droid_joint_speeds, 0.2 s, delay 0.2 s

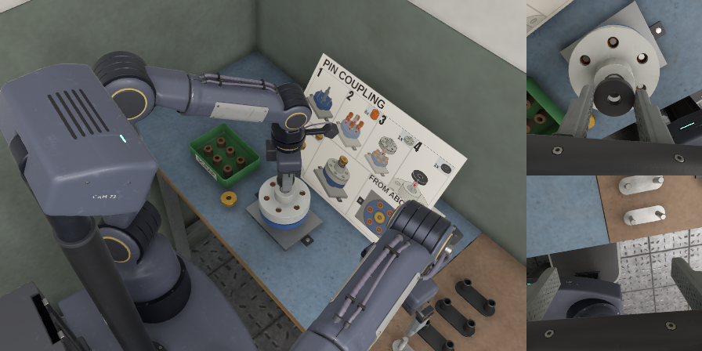R joints -10 -2 5 98 -19 89 17, 351 -230 276, 0 0 -100, 0 -100 0, 110. L joints -48 20 -34 102 -9 66 -13, 411 137 167, 0 0 -100, -53 -85 0, 39. Torso joints 488. Base. Camera -32 -420 1133, 34 49 -80, 82 -57 0

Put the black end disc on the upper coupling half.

[0.00, 0.00, 0.00, 0.00, 0.00, 0.00, 0.00, 0.00, 0.03, 0.04, 0.01, 0.04, 0.01, -0.08, -0.02, 0.76, 0.000, 0.000, 0.000, 0.00]
